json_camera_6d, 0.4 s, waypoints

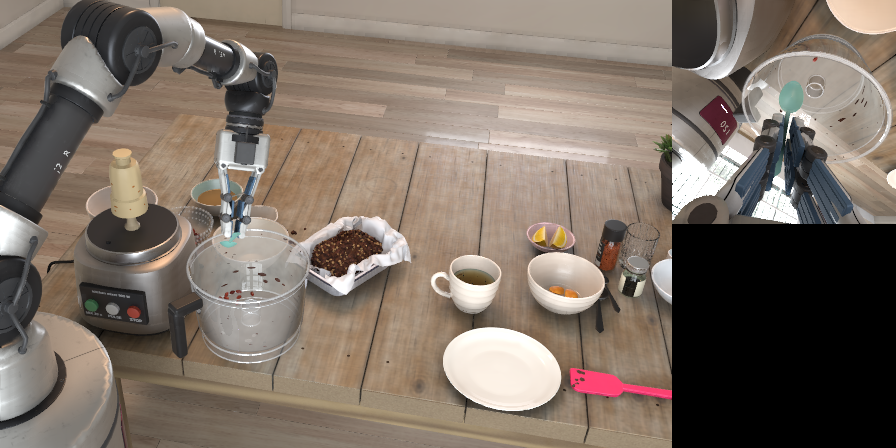R -173 2 1343, -11 99 7, 96 9 27, 9. Camera 1731, 3 -83 -56
{"arm": {"position": [-0.173, 0.002, 1.343], "rotation": [-0.261, -0.096, 0.961, 0.959, 0.092, 0.269], "gripper": 0.009}}

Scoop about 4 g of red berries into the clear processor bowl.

{"arm": {"position": [-0.175, -0.061, 1.375], "rotation": [-0.597, -0.127, 0.792, 0.801, -0.144, 0.581], "gripper": 0.000}}
